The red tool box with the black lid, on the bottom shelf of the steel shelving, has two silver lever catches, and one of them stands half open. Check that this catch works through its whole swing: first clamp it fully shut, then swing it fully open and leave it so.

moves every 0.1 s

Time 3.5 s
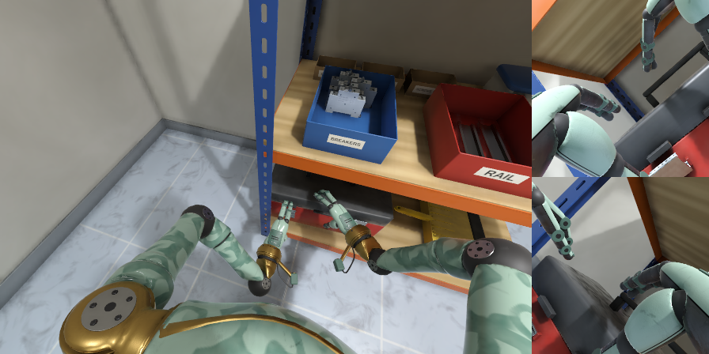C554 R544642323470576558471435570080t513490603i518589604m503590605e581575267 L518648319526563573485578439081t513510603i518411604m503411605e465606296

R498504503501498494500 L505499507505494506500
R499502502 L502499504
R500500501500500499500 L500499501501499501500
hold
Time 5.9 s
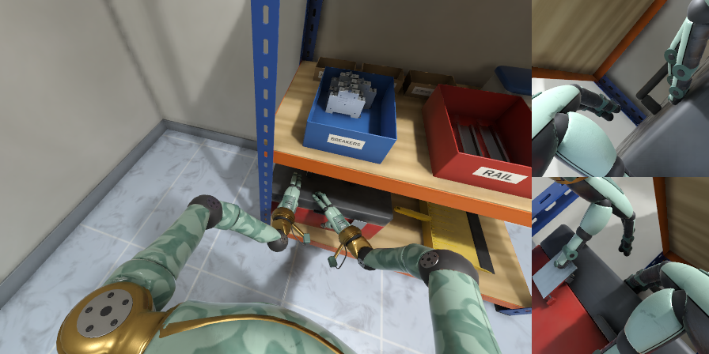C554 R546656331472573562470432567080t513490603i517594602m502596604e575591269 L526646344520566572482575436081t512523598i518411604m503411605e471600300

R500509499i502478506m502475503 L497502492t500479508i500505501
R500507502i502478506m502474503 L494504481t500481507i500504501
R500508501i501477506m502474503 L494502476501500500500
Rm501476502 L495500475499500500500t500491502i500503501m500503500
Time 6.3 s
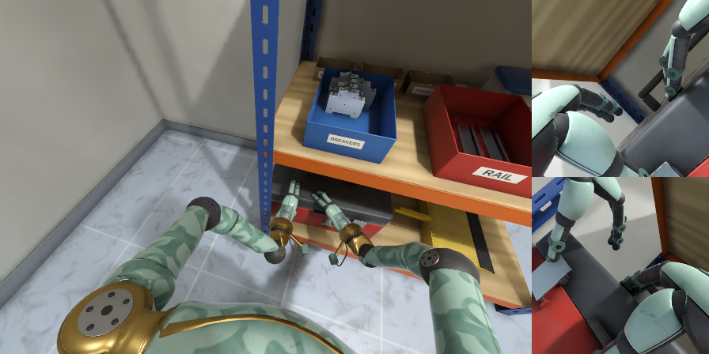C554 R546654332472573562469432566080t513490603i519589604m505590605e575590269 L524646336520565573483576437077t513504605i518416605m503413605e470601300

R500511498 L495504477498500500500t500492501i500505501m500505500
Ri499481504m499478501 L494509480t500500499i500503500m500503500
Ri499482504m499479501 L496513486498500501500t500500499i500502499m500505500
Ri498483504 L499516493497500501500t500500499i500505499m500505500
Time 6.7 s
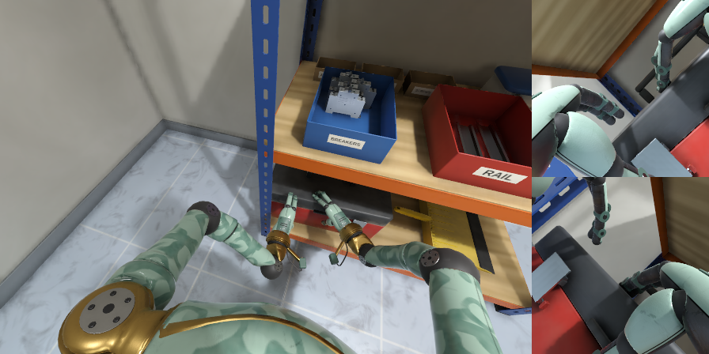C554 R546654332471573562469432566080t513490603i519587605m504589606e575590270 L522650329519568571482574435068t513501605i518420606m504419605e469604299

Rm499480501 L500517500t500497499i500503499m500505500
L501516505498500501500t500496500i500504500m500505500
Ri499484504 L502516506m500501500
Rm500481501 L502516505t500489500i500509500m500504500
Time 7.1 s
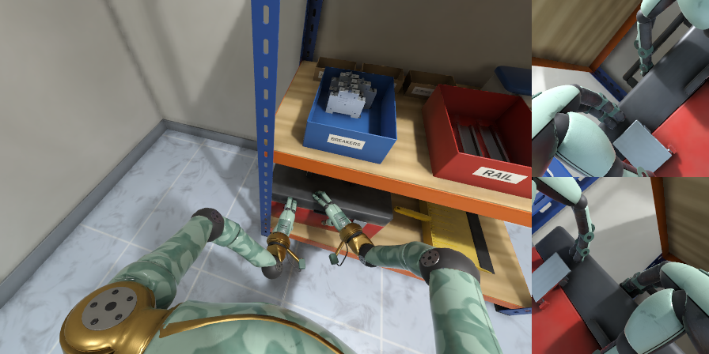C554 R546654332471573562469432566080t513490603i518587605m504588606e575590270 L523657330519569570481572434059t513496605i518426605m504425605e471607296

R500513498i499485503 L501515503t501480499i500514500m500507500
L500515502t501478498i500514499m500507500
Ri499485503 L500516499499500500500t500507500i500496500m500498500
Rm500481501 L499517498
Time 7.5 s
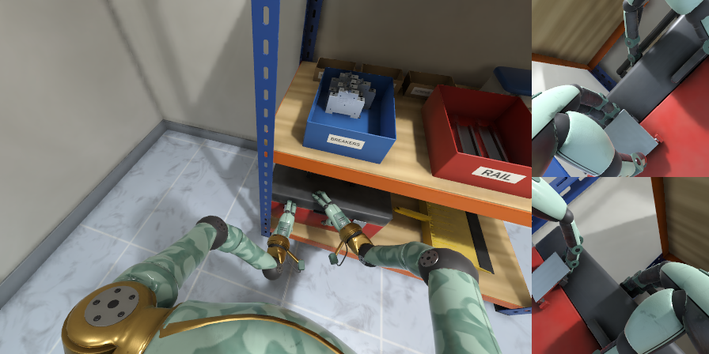C554 R546654333472573562469432566080t513490603i518588605m504589606e575591270 L523662331519568571482574435046t513484605i518425605m504426605e473610294

Rm500482501 L499515497i500497500m500497500
Ri499486503 L499512496
L498507494i500504501
L497504490i500507501m500507501e494503499
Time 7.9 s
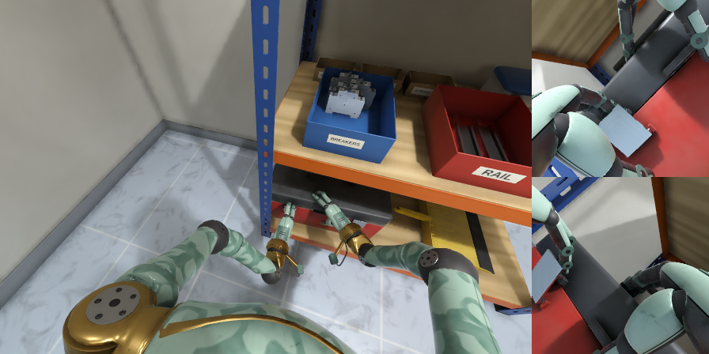C554 R546654332472573562469432566080t513490603i518589604m504590605e575591270 L522664328519568571482573434063t513495605i518419605m503419605e473612292

L496505488497500501500i500509501m500510501
L496508488495500501500i500508500m500511500
L497510490495500501500m500504500
Ri499486504 L498512492494500502500i500501500m500499500
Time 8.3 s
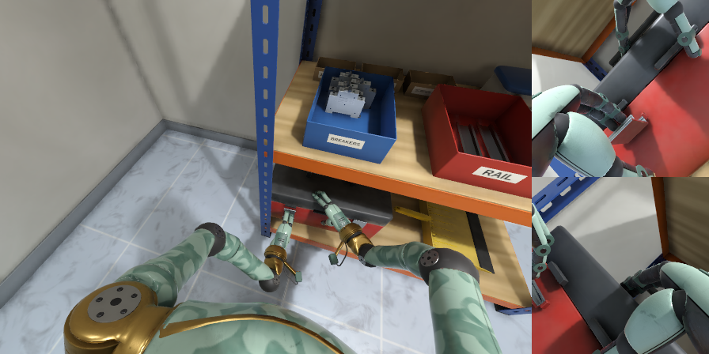C554 R546654332472573562469432566080t513490603i518589604m504590605e575590270 L520667323518573566481569430054t513495605i518429605m503428606e471613291

R501512498m500482501 L499513494494500502500i500498500m500498500
L499514496494500501500
L499514499495500501500
R500511498 L500512500496500501500
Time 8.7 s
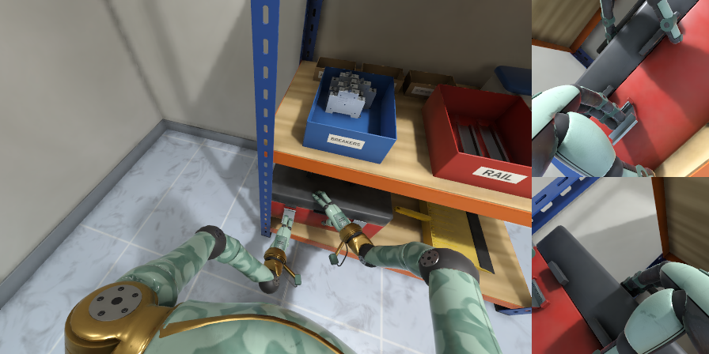C554 R546654332472573562469432566080t513489603i518589604m504590605e575590270 L520673321517578561480563425057t513495605i518426605m503425605e472614290

L500508500
hold
Lm500504500
Li500504501m500505500
R501510498 L500504500t500506500i500499501m500500501
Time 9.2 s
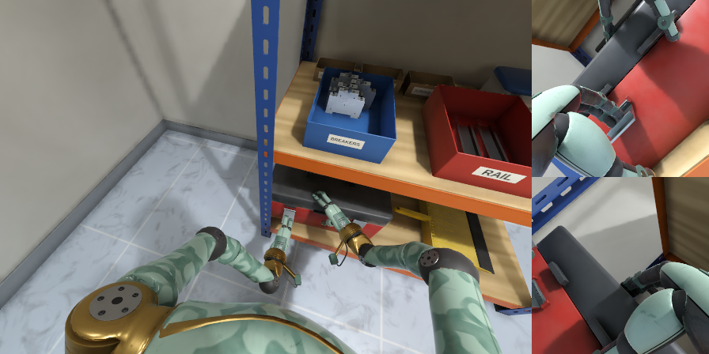C554 R546654332472573562469432566080t513489603i517589604m503590605e575590270 L520673321517578561480563425060t513495605i518423605m503423605e472615290

R500504498 L499497498t500514499i500490500m500490501
R500496497 L499487496t500514498i500488498m500486500
R499486491m500483501 L498474494500500500500
R497479484i500491502m500487501 L498465491502500500500t500504499i500496499m500496499
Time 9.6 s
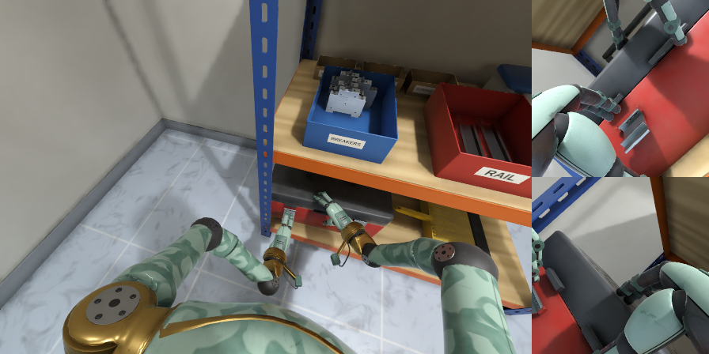C554 R546650328473576559468435569074t513489603i517577607m503575606e576584269 L519665317516578560479562424081t513509603i518411603m503409605e469611292

R493476476i501499500m500495500e514474495 L497463488504500499500
R491478470i501510498m500511500 L496464486505500499500i500501501
R490483467i501512497m500516499 L496467486504500499500e496493505
R491488468i500510497m500514499 L496472488503500499500
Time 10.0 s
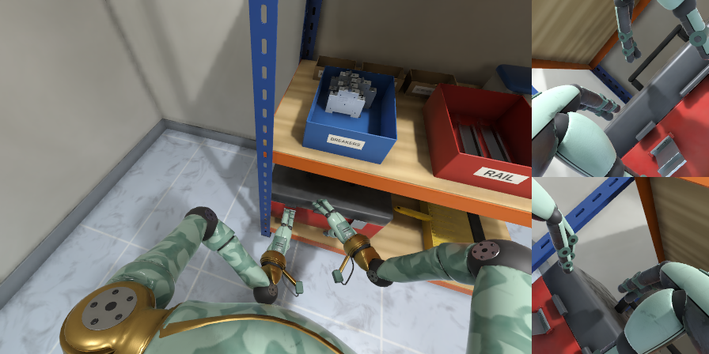C554 R542642315473576559468435569080t513489603i518586605m503585606e582575266 L517650312517575564480566428081t513510603i518411604m503410605e467606296

R493493475 L497480491503499499500
R495496484m500503499 L498487493
R497498492 L499494496
L499498499501500500500
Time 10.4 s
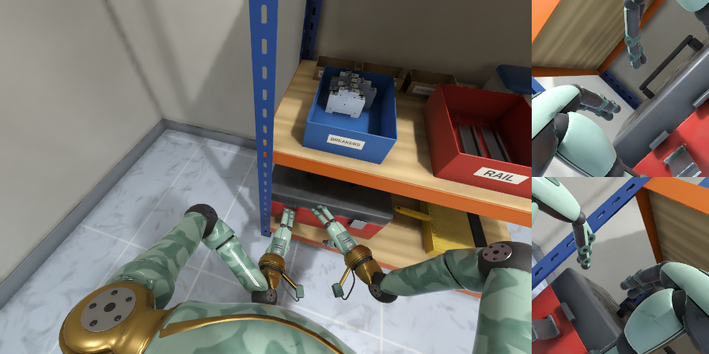C554 R540640309473576559468435569080t513489603i518589604m503589605e584573265 L517645310517574565481568429081t513510603i518411604m503410605e467605297

hold
hold
L500501499
hold
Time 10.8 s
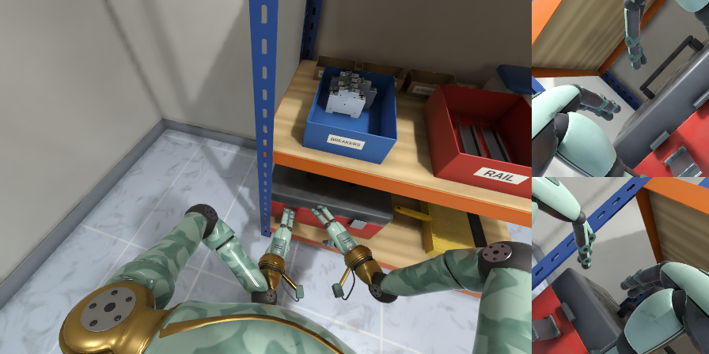C554 R540640309473576558468435569080t513489603i518589604m503590605e584573265 L517645310517573566481568429081t513510603i518411604m503410605e467605297

hold
hold
hold
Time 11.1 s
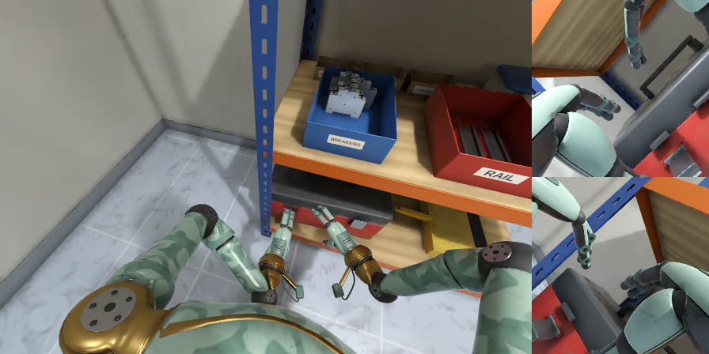C554 R540640309473576558468435569080t513489603i518589604m503590605e584573265 L517645310517573566481568429081t513510603i518411604m503410605e467605297

hold
hold
hold
hold
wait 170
done
